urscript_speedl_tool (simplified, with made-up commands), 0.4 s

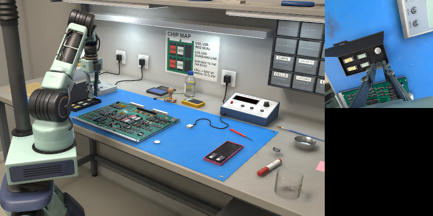R -346 560 1684, 0 100 1, 62 -1 79, 23. Base. Camera 617, 0 35 94, 100 -1 0

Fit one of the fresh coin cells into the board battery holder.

speedl(in_tool([-0.210, -0.063, -0.041, 0.00, 0.00, 0.74]), a=5)
rq_move(230)
set_base([0.000, 0.000, 0.000])
